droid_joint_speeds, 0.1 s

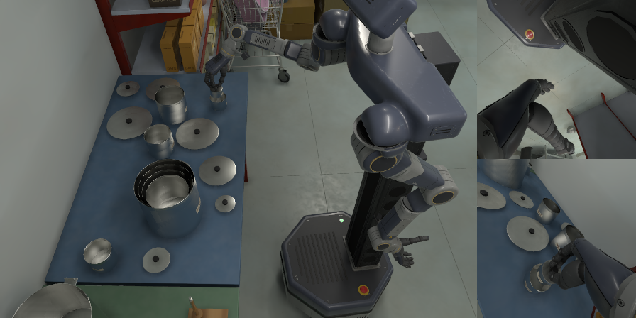R joints 85 50 -59 68 77 -72 -58, 460 -515 942, 9 4 -99, 92 38 10, 9, tips 15 34 125, 24 56 126, 6 61 125, -10 43 56, -22 42 51. L joints 0 -42 0 60 0 -59 0, -210 193 646, -98 -1 -19, -19 0 98, 96, tips 15 21 118, 21 -115 119, 4 -115 120, -13 -116 117, -28 -113 96. Torso joints 665. Base. Camera 437 828 2051, -2 -64 -77, -99 11 -7

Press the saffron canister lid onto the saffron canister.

[0.04, -0.05, -0.01, 0.02, -0.02, 0.01, -0.03, 1.00, 0.000, 0.000, 0.000, 0.000, 0.000, 0.000, 0.000, 0.000, 0.000, 0.000, 0.000, 0.000, 0.000, 0.000, 0.000, 0.00, 0.00, 0.00, 0.00, 0.00, 0.00, 0.00, 0.00, 0.000, 0.000, 0.000, 0.000, 0.000, 0.000, 0.000, 0.000, 0.000, 0.000, 0.000, 0.000, 0.000, 0.000, 0.000, 0.000, 0.000, 0.000, 0.00]
